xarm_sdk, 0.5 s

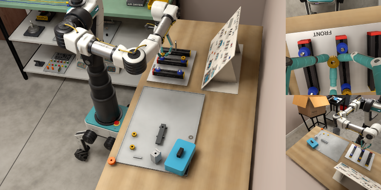R 396 109 101, 0 -1 -100, 48 88 0, 20, tips 0 -16 198, 14 8 199, -14 8 198. Base. Camera 1021 -1274 1375, -34 60 -72, 91 40 -9
arm.set_servo_cartesian([396.1, 109.2, 101.4, -179.7, 0.2, 151.3])
arm.set_gripper_position(95)
arm.move_thumb(0.0, -16.3, 198.4)
arm.move_index(13.7, 8.1, 198.8)
arm.move_middle(-14.2, 8.1, 198.5)
base.move(0.0, 0.0, 0.0)

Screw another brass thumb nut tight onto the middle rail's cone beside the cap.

arm.set_servo_cartesian([394.1, 134.1, 101.6, -180.3, 0.1, 157.6])
arm.set_gripper_position(20)
arm.move_thumb(0.0, -7.9, 196.2)
arm.move_index(2.1, 0.3, 194.4)
arm.move_middle(-2.3, 1.8, 194.4)
base.move(-0.2, -0.2, 0.0)
